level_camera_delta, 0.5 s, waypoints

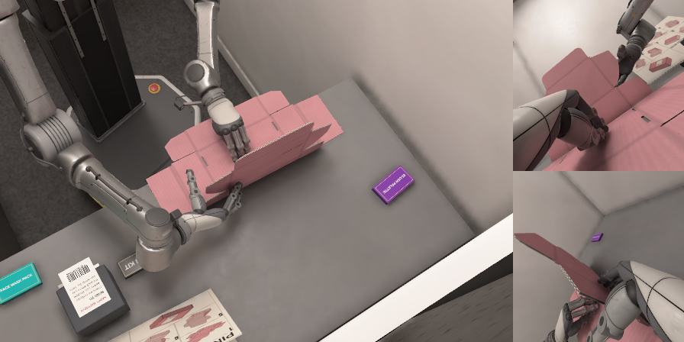R -41 1201 485, 7 19 98, 90 41 -15, 104, tips 9 -10 133, 25 111 135, 7 112 135, -12 111 132. L 11 1304 604, 37 70 -61, -36 71 60, 0, tips 19 -50 132, 27 -57 137, 6 -47 131, -11 -52 132. Base. Camera 2170, 5 92 39, 100 -5 0

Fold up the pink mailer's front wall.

R522508472510513516500t500500500i501501499m500500500r501502499 L489473549498500499530t496523502i498483499m501473505r499475501 B500500500
